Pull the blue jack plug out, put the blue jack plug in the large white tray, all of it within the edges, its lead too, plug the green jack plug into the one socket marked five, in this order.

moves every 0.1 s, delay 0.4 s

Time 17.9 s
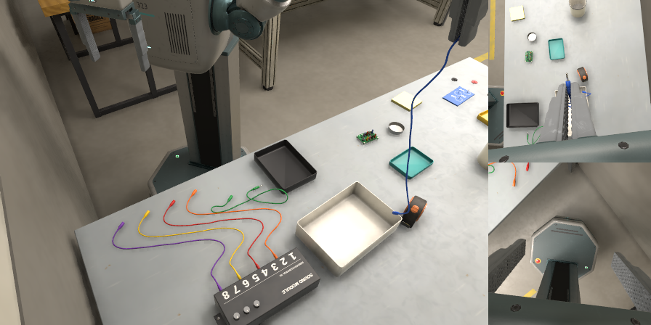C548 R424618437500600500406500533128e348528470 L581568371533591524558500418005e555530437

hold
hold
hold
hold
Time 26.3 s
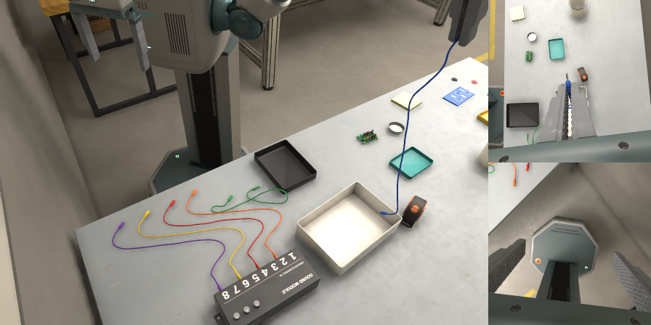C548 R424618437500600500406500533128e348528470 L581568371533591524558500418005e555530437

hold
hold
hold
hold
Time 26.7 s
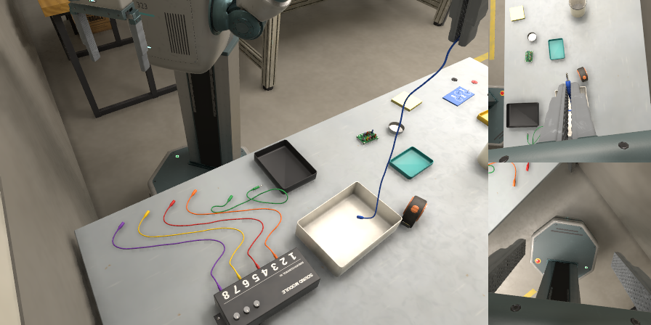C548 R424618437500600500406500533128e348528470 L581568371533591524558500418005e555530437

hold
hold
hold
hold
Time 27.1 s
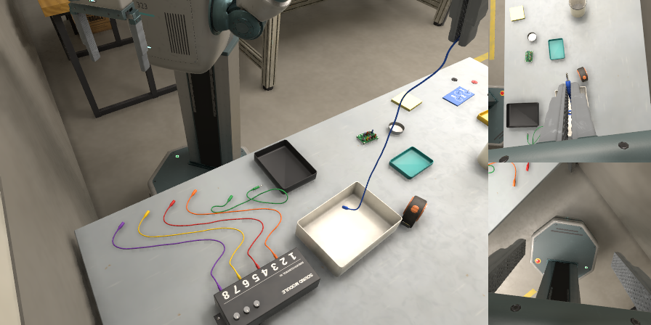C548 R424618437500600500406500533128e348528470 L581568371533591524558500418005e555530437

hold
hold
hold
hold
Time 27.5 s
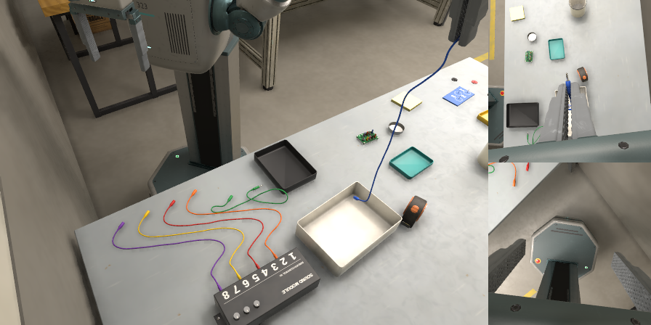C548 R424618437500600500406500533128e348528470 L581568371533591524558500418005e555530437

hold
hold
hold
hold
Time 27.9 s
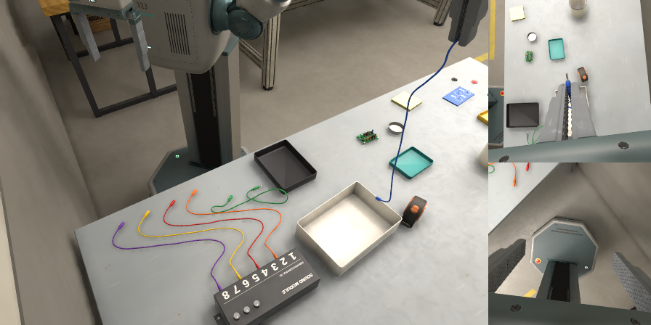C548 R424618437500600500406500533128e348528470 L581568371533591524558500418005e555530437

hold
hold
hold
hold
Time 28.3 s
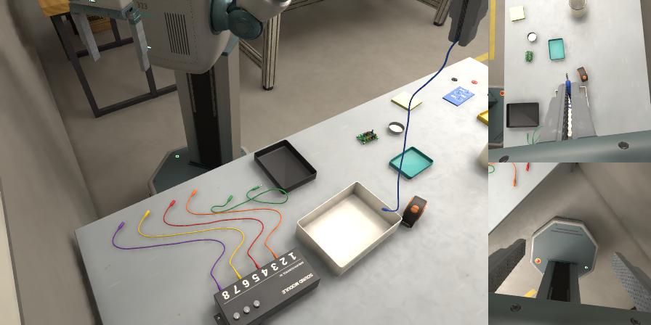C548 R424618437500600500406500533128e348528470 L581568371533591524558500418005e555530437

hold
hold
hold
hold
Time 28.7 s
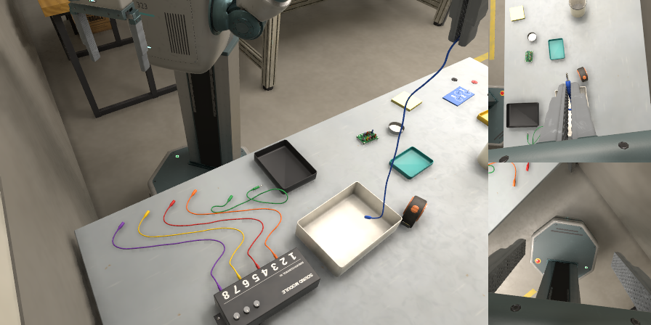C548 R424618437500600500406500533128e348528470 L581568371533591524558500418005e555530437

hold
hold
hold
hold
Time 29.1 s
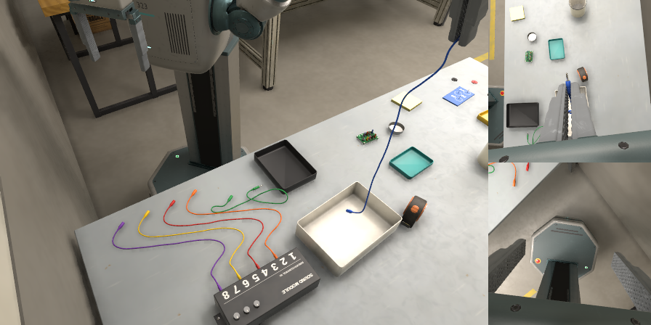C548 R424618437500600500406500533128e348528470 L581568371533591524558500418005e555530437

hold
hold
hold
hold
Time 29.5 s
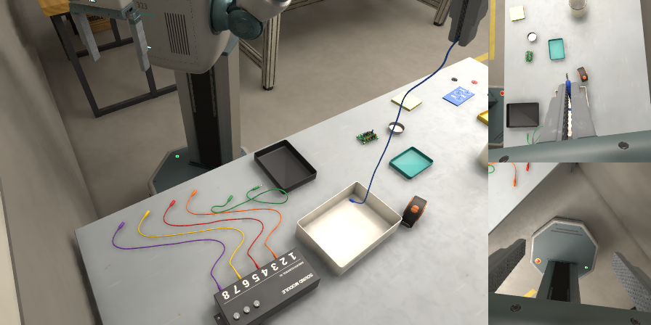C548 R424618437500600500406500533128e348528470 L581568371533591524558500418005e555530437

hold
hold
hold
hold
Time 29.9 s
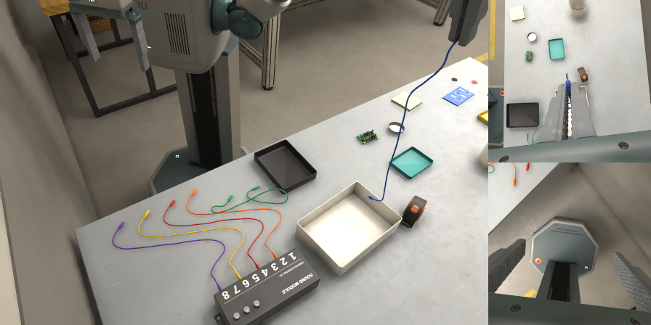C548 R424618437500600500406500533128e348528470 L581568371533591524558500418005e555530437

hold
hold
hold
hold
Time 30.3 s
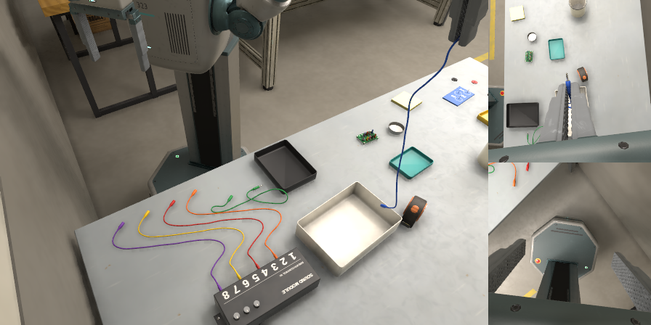C548 R424618437500600500406500533128e348528470 L581568371533591524558500418005e555530437

hold
hold
hold
hold
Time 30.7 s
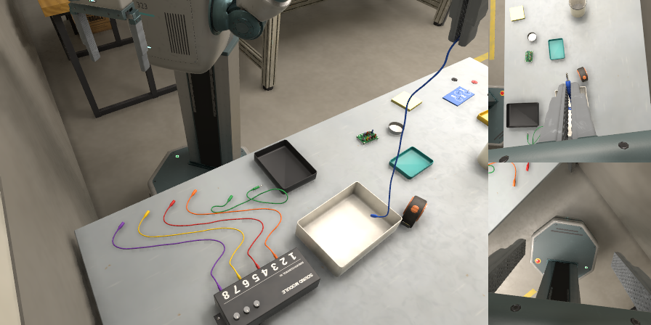C548 R424618437500600500406500533128e348528470 L581568371533591524558500418005e555530437

hold
hold
hold
hold
